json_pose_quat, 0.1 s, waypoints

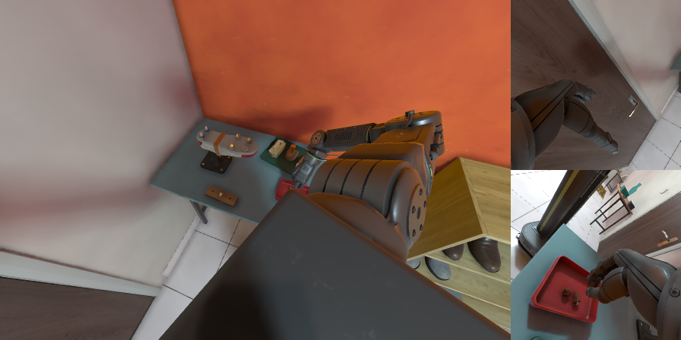R 232 -483 847, 15 3 -99, -12 99 1, 8, tips 11 26 104, 20 45 105, 6 49 105, -8 36 47, -18 35 42. L 366 433 1553, 0 0 -100, -100 0 0, 81, tips 13 10 103, 18 -89 104, 3 -89 105, -11 -90 102, -24 -88 86. Base. Head -50 54. Camera 98 -56 1523, 38 -44 -81, -76 -65 0
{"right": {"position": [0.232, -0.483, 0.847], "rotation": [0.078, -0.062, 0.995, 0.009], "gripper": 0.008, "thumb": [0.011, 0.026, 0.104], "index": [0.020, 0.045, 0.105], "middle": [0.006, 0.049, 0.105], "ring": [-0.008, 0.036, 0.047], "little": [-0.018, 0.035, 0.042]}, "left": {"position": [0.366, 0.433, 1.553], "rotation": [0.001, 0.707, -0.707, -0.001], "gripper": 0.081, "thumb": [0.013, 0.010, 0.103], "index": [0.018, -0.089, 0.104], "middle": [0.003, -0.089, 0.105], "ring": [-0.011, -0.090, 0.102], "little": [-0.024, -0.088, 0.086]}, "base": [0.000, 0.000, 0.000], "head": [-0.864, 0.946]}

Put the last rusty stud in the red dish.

{"right": {"position": [0.202, -0.490, 0.825], "rotation": [0.086, -0.097, 0.992, 0.008], "gripper": 0.000, "thumb": [0.013, 0.040, 0.100], "index": [0.019, 0.040, 0.104], "middle": [0.005, 0.040, 0.102], "ring": [-0.009, 0.036, 0.047], "little": [-0.018, 0.034, 0.043]}, "head": [-0.858, 0.943]}
